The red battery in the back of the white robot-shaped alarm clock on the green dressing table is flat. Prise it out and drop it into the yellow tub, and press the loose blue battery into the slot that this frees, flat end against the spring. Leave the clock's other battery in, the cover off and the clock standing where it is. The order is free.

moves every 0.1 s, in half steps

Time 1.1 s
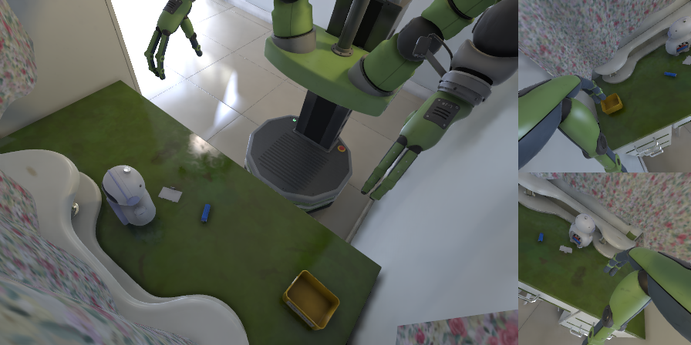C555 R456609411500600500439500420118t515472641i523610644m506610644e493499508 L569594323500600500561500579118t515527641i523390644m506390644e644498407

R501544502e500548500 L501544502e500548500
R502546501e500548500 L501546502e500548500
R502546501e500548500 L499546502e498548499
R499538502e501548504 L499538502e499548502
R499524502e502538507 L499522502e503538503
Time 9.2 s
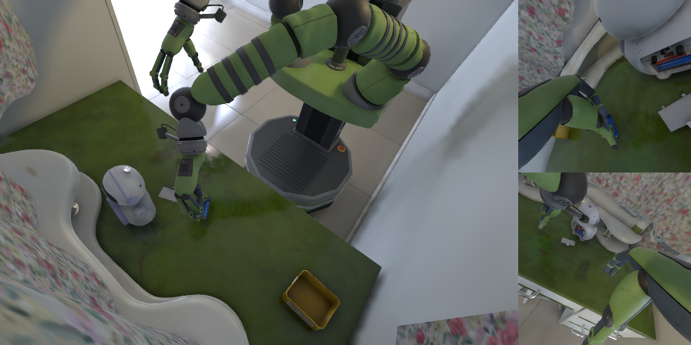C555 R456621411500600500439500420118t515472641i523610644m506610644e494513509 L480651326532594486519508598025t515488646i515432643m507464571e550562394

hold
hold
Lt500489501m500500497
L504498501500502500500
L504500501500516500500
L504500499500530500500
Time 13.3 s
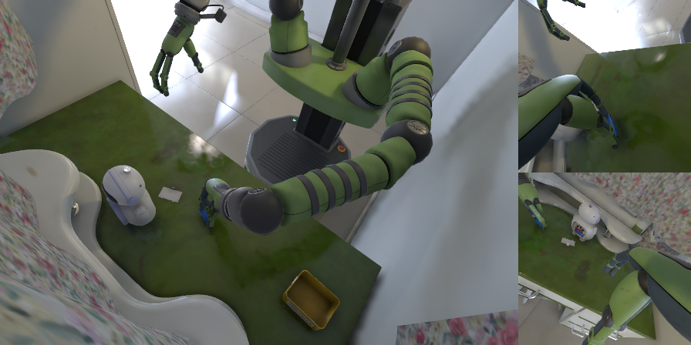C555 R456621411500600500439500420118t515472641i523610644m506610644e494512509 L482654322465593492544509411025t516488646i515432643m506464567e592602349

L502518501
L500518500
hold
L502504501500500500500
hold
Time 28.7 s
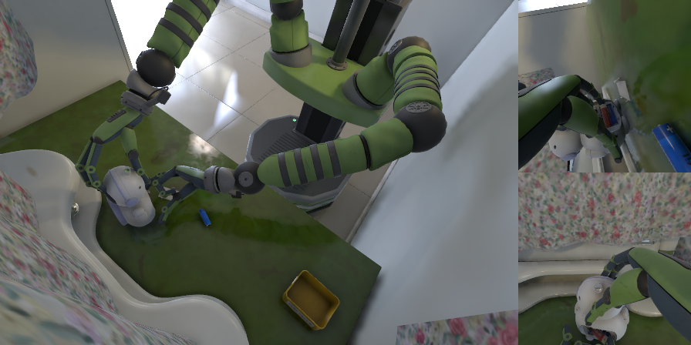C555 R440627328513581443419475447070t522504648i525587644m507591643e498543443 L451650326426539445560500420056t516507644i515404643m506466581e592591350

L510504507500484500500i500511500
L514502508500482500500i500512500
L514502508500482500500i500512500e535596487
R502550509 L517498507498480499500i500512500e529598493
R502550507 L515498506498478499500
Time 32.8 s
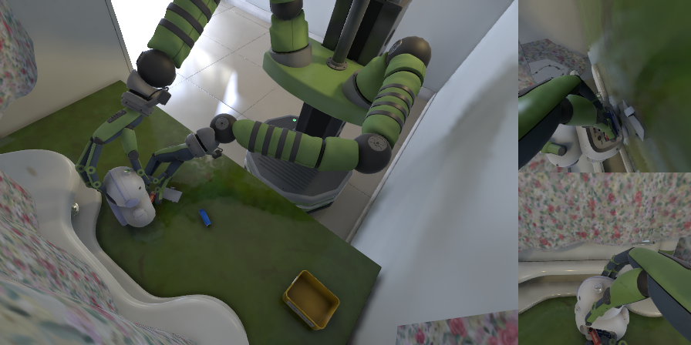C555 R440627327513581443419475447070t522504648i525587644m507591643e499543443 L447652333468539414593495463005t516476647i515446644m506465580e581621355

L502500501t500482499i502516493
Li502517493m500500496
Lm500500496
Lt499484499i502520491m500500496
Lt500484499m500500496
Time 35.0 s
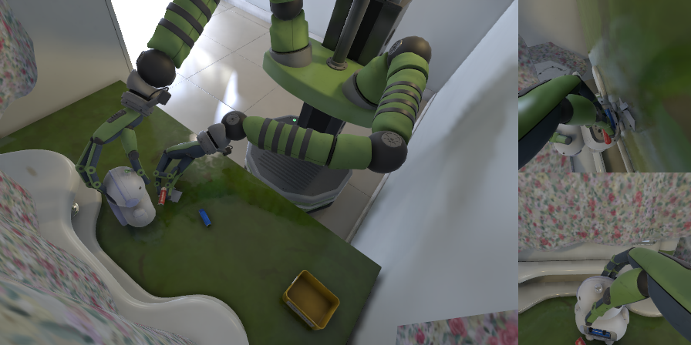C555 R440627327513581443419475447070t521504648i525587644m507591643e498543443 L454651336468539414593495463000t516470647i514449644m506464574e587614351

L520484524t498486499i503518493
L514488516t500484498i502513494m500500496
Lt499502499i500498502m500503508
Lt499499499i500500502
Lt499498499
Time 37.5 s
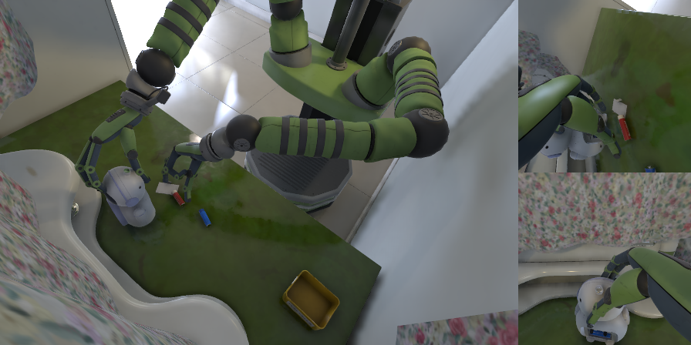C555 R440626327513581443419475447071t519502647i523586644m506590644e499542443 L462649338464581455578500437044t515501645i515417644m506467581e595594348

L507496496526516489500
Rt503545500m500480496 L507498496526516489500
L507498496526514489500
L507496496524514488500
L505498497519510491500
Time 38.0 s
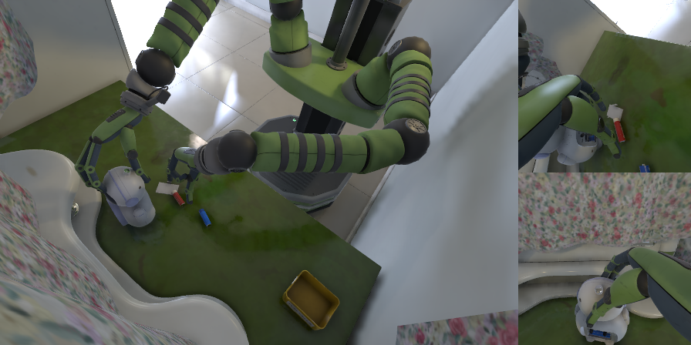C555 R440626327513581443419475447071t519502647i523586644m506590644e499542443 L464649337468592477570507429044t515501645i515418644m506467581e590601350

hold
L502500501502502499500
Rt503547500 L501496502
hold
hold
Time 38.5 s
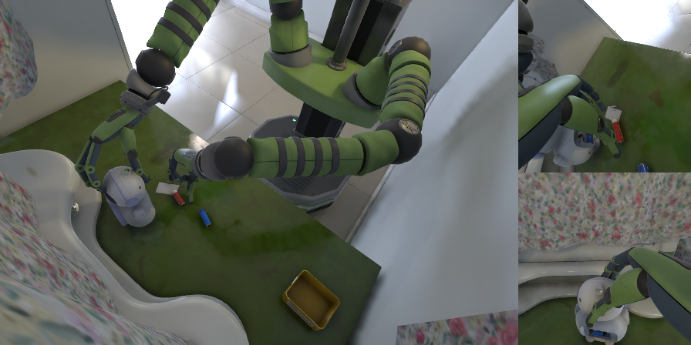C555 R440626327513581443419475447071t520502647i523586644m506590644e499542443 L464649337469593482568509427044t515501645i515418644m506467581e588602351

hold
L501498502
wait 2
L501498502
Le496492501
Le499470502
Le499452504
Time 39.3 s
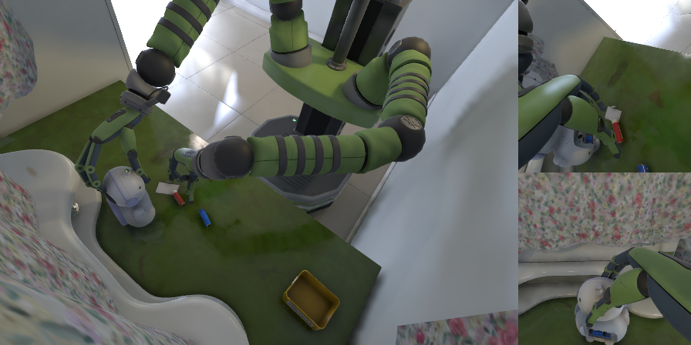C555 R440626327513581443419475447071t520502647i523586644m506590644e499542443 L464649338469593482568509427044t515501645i515417644m506467581e588600350

Le492444506
Le493448509
Le489448511
R501504502 Le486450513
Le487452515
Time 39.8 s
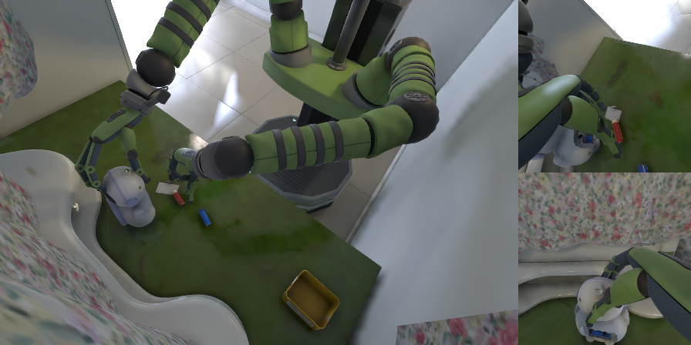C555 R440626327513581443419475447071t520502647i523586644m506590644e499542443 L464649338469593482568509427044t515501645i515418644m506467581e587587353

Le486460515
Le485462517
Le485466517
hold
hold
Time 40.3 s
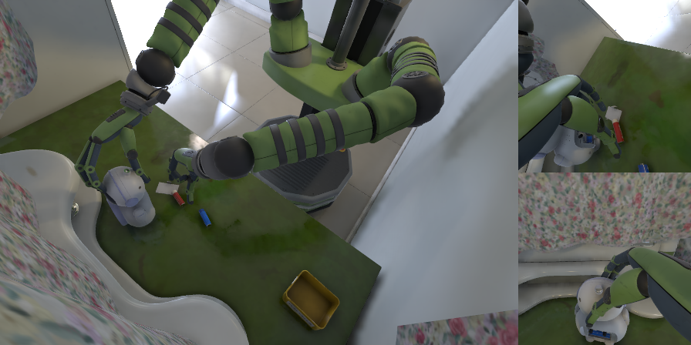C555 R440626327513581443419475447071t520502647i523586644m506590644e499542443 L464649337469593482568509427044t515501645i515418644m506467581e584578356

hold
L499518498500510500500
L495536495501520498500
L492544492501518498500
L491532495
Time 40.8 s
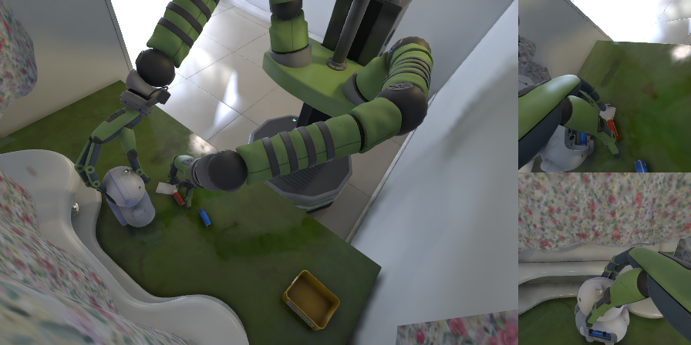C555 R440626327513581443419475447071t520502647i523586644m506590644e499542443 L463655336468594485561508421044t515501645i515418644m506467581e581584356

L497518497
hold
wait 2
Lt500497501i500503500
Lt500492501i500509500
Lt499488501i500512500
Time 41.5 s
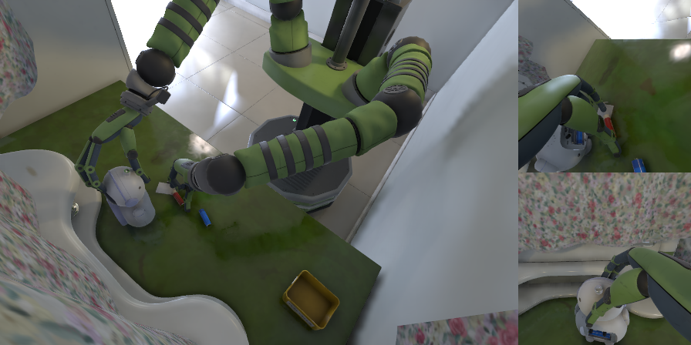C555 R440626327513581443419475447070t520502647i523586644m506590644e499542443 L463656336468594485561508421039t516498645i515421644m506466581e580586356

Rt501548499 Lt499489501i500512500
Lt499488501i500513500m500501500
Lt499498500i500502499
Lt500494501i501505498m501501497
Lm501500496
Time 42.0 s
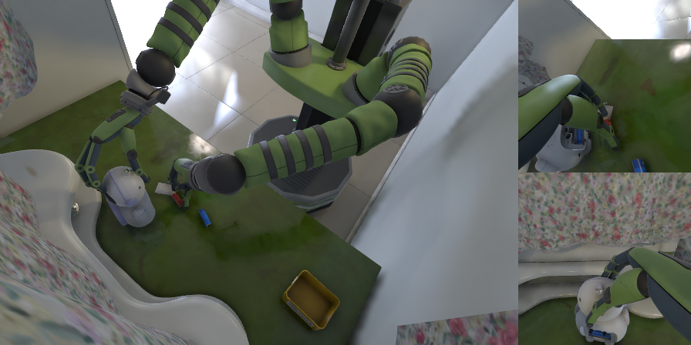C555 R440626327513581443419475447071t520502646i523586644m506590644e499542443 L463656336468594485561508421026t516490646i515431644m506466581e580586356

Lt499493501i500506499m501500496
Lt499493501i500505499m500500496
Lt498498499i499502501m500502501
Lt499498499i500502501m500502502
Lt499498499
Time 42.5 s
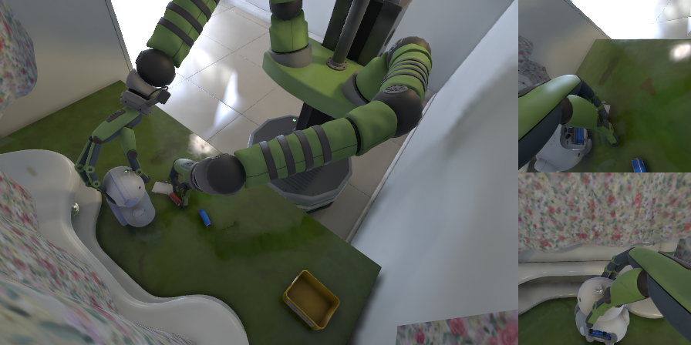C555 R440626327513581443419475447071t520502646i523586644m506590644e499542443 L463657336468594485561508421019t516485647i515437644m506465580e580586356

R501498502500500500500 Lt499495500
Lt499495500
Lt499497500i500503499m500502500
Lt498493500i500507498m500501497
Lt499489501i501511497m500500496
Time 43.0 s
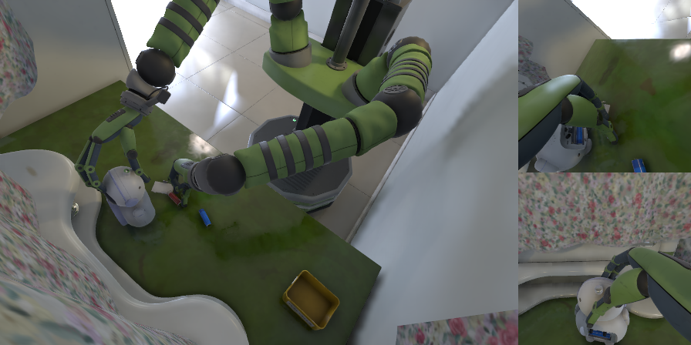C555 R440626327513581443419475447071t520502646i523586644m505590644e499542443 L463656336468594485561508421013t516481647i515442643m506465580e580586356

L501496502t499491501i501507498
L503492503t499503500i500495501m500501499
L505486505t498519499i499478503m500501501
L505484505t499525497i499472502m500501502
L505482505499498502500t499520497i499479501
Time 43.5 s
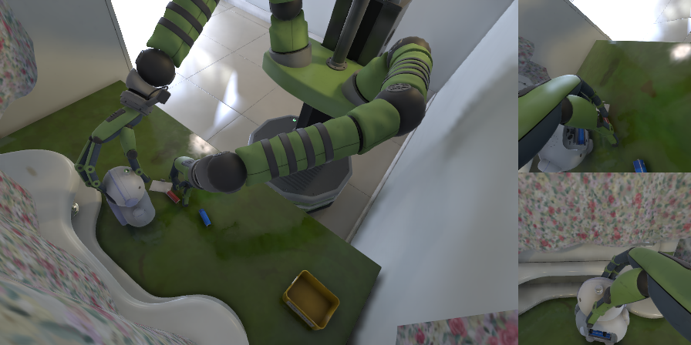C555 R440626327513581443419475447071t520502646i523586644m505590644e499542443 L463655337468594485561508421028t516490647i515428644m506466579e580585356

L503482505m501501502
L502482507
L499484510
L500484508t499501500
L498484508
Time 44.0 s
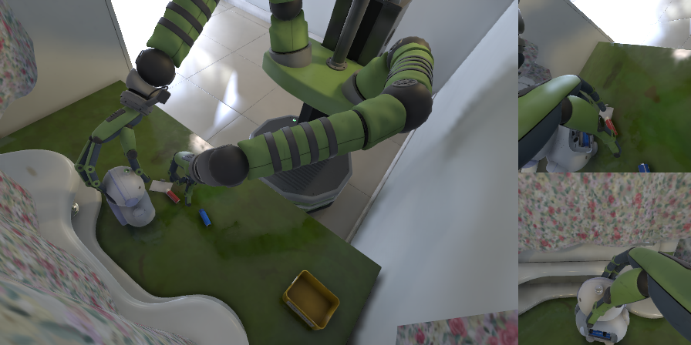C555 R440626327513581443419475447071t520502646i523586644m505590644e499542443 L463651338468593485562509422042t516500645i515418644m507466580e582582356

L498484508
hold
Rt502550500i498465491m500480495
hold
hold
L491508504498486493500
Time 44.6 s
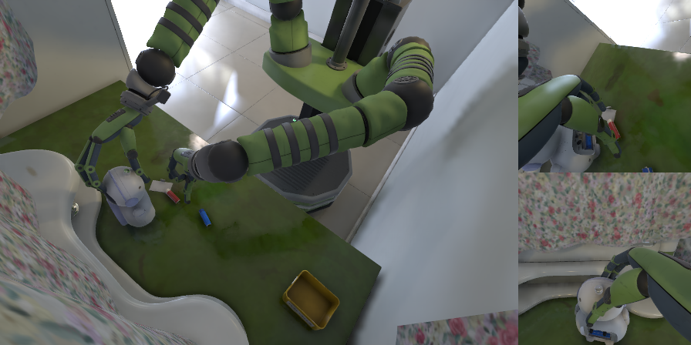C555 R440626327513581443419475447070t520503647i524586644m505590644e499542443 L463649339468593485562509422043t516500645i515418644m507467580e582581356

L478518504495474488500
L472522505494470486500
L477524502493474488500
L484524498496484493500
L490524497
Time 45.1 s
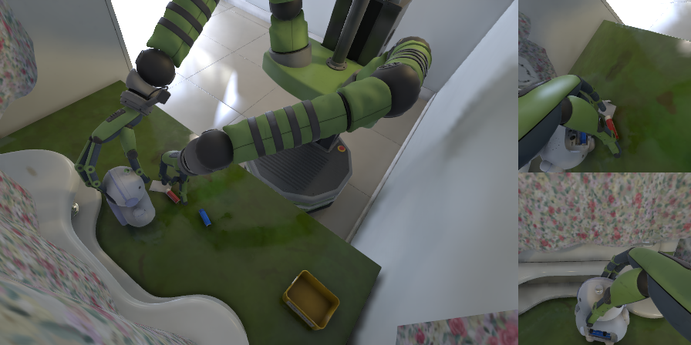C555 R440626327513581443419475447070t520503647i524586644m505590644e499542443 L459655338480595476576499435043t516500645i515418644m507467580e574578362

L497516497
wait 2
L501498502
hold
Lt499495501i500506500
Lt499489501i500511500
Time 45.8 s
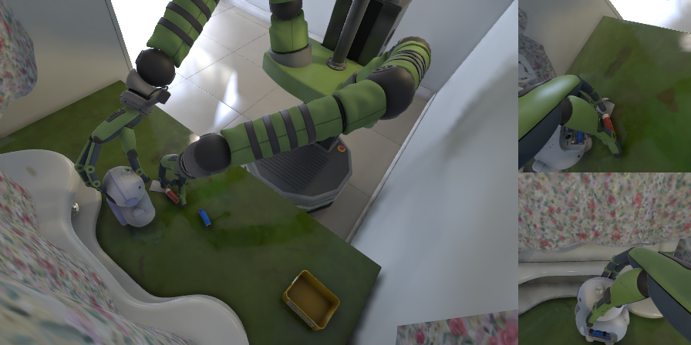C555 R440626327513581443419475447070t520503647i524586644m505590644e499542443 L458657338480595476576499435043t516500645i515418644m507467580e573579362

Lt499489501i500512500
Lt499489501i500512500
Lt499499500i500501499
Lt499495501i501505498m500501499
Lt499491501i501509497m500500496
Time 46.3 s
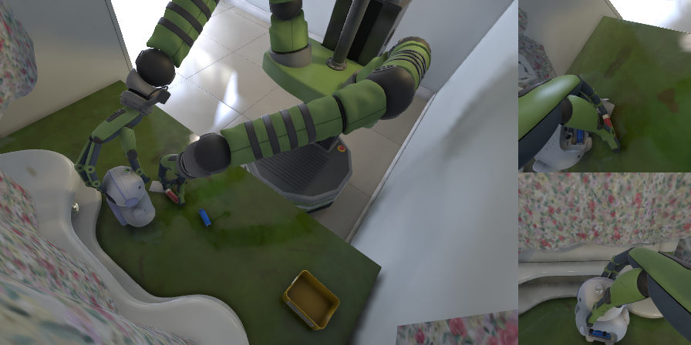C555 R440626327513581443419475447070t520503647i524586644m505590644e499542443 L458657338480595476576499435032t516494646i515428644m507465580e573579362

Lt499488502i501510498
Li501510498m500500496
Lt500492501i501506499m500500496
Lm500500496
Lm500500496
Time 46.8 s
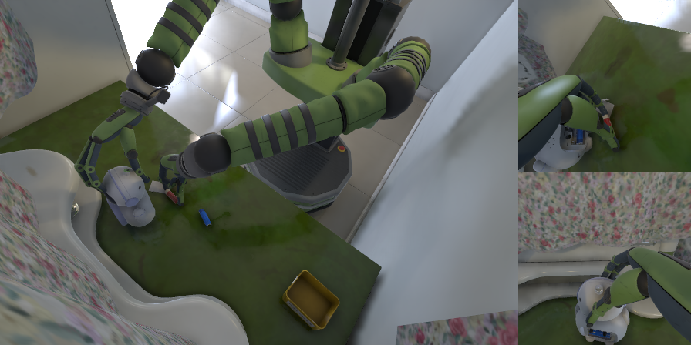C555 R440626327513581443419475447070t520503647i524586644m505590644e499542443 L458657338480595476576499435030t515492646i516429643m506464575e573579362

hold
Lm500500496
hold
hold
Lm501501498
hold
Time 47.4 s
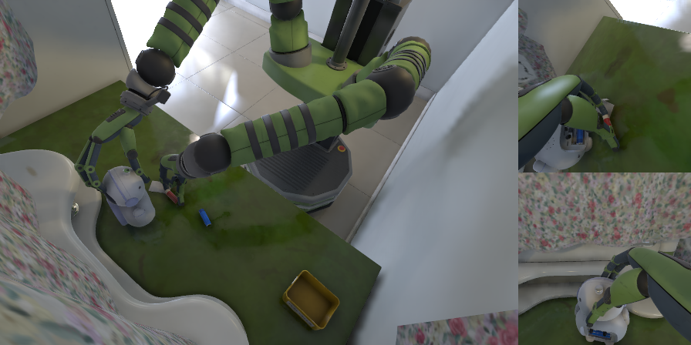C555 R440626327513581443419475447070t520503647i524586644m505590644e499542443 L458657338480595476576499435030t515492646i516429643m506464571e573579362

hold
hold
L501498502
hold
hold
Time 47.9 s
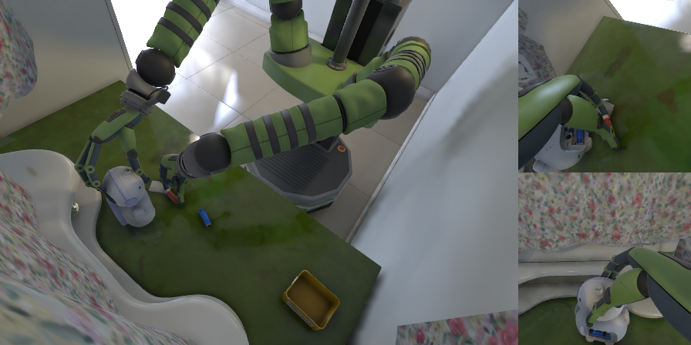C555 R440626327513581443419475447070t520503647i524586644m505590644e499542443 L458657338480595476576499435029t516492646i516429643m507465570e573579362

hold
Rt501525502i498482497m500489498 L502478501
R501496502t501500500i500500501m500499500 L507458498500496500500
Rt500499502i500501500m500501500 L525444486500488500500t501492501i500507499m500500499
Rt500501500i500501500m500501500 L549446474500478500500t499493500i500506499
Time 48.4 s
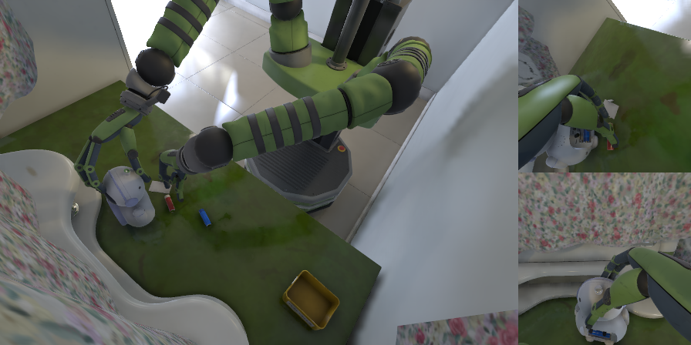C555 R440626327513581443419475447074t520500647i524588645m505591644e499542443 L460651337481595476578499437021t517486647i516436642m507464570e575575362

R502496501t499498499i500501499m500502500 L566448462500470500500t498500499i499498501m500502511
Rt499497499i500502500m500503500 L551464473500478500500t498497500i499501502
Rt498485498i500513500m500510500 Lt498496500
Rt497476495i500518500m500514500 Li500504501
Rt497478495i500518500m500515500 Lt498496500i500503500
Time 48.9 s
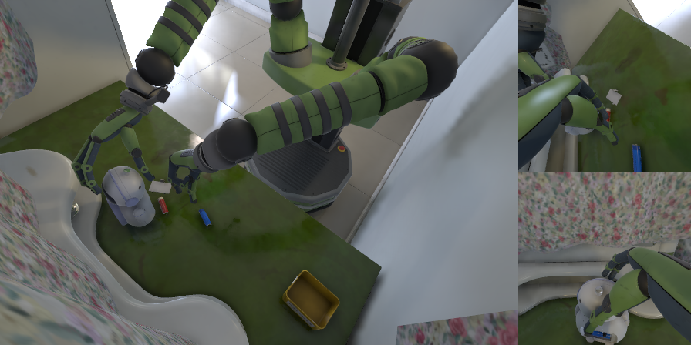C555 R440626327513581443419475447099t518487645i524600644m506602644e499542443 L469645331485595473586499449015t517482647i515439644m507465578e584565361

R501498502t497487496i500510499 Lt498496500
hold
Rt499497499 Lt498500500i500503499
Lt498498500i500505499m500501500
Li500501500m500501503
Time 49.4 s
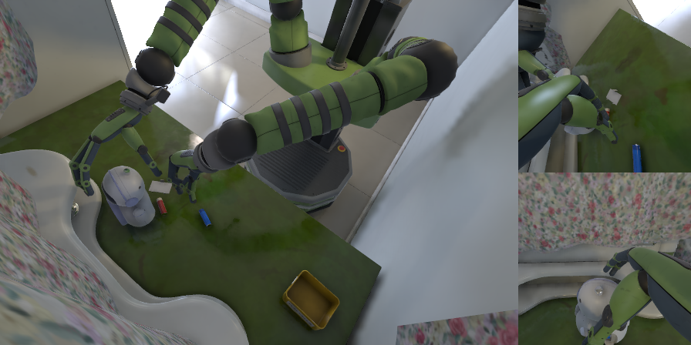C555 R440626327513581443419475447118t515473641i524610643m506611644e499542443 L469645331485595473586499449012t517481647i515442643m507465578e584565361

R501494504 Lt498501499i500498500m500501502
R499484512 Lt498506500i500492501
R497472520 L499498502499502502500t499514498i500484500
R495464526 L494502500498514506500t499516498i500480500
R496462528 L487508501495526509500t499513498m500500503
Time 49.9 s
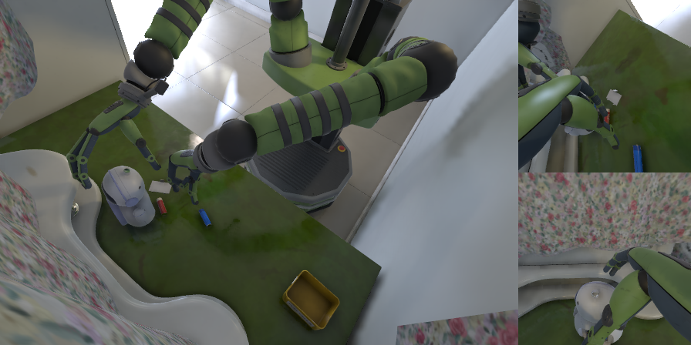C555 R439622330513581443419475447118t515472641i524610643m506611644e498539447 L468645331483595473584500446029t517491646i515427644m506467579e584566361

R496462528 L482512499494534513500m500500502
R494462528 L482512499494536515500
R492462529 L482512499494536515500
R491464533 L482512499494536513500t499501500
R487466538 L480510499494536513500
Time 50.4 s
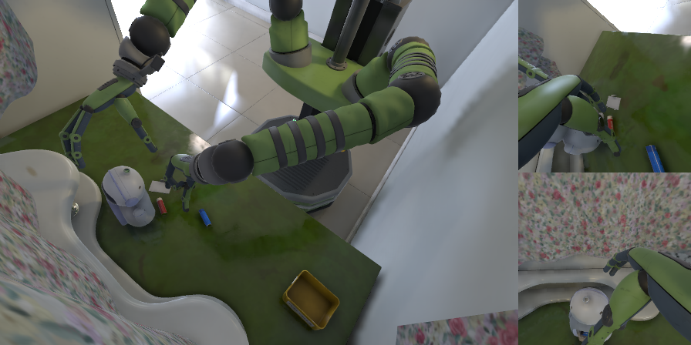C555 R437613336512581443419475447118t515472641i524610643m506611644e494532456 L463648331466591476565505424040t516499645i515420644m506466581e583580356

R482470541 L480512497494536513500
R488480530 L480512497494536513500
L482512499497532512500
L490506499498520508500
hold
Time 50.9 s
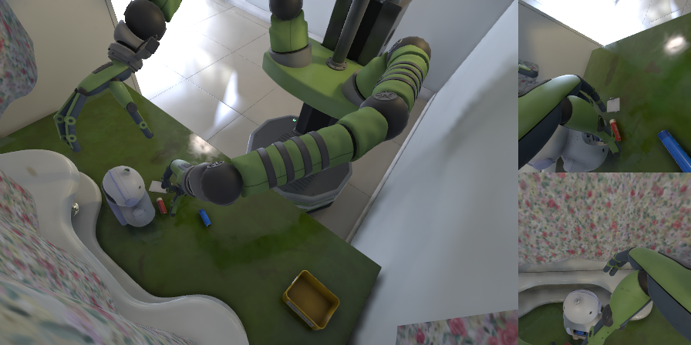C555 R435609341513581443419475447118t515472641i524610643m506611644e491529462 L457651331452586485543508410041t516499645i515420644m506467581e576592357

hold
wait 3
L501498502
hold
R502500501
hold
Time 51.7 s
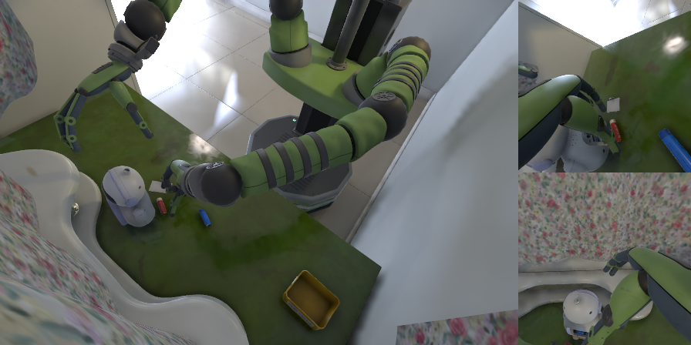C555 R435610341513581443419475447118t515472641i524610643m506611644e491530462 L457651331452586484542507410041t516499645i515420644m506467581e576592357

hold
hold
L492514498
L485530494499502502500
L481536493
L485526494
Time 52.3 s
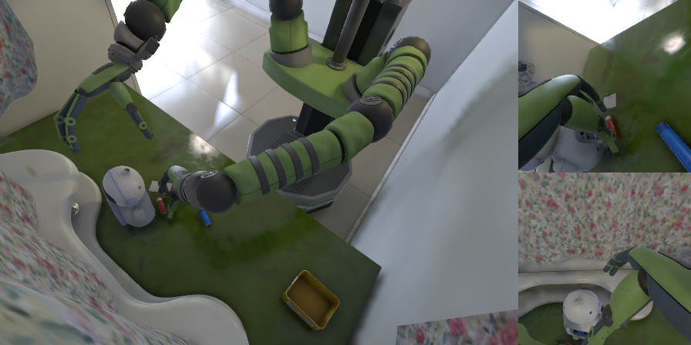C555 R435610341513581443419475447118t515472641i524610643m506611644e491530462 L454656329451586485541508409041t516499645i515420644m506467581e571597360

L492512498
hold
hold
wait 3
L504498501
hold
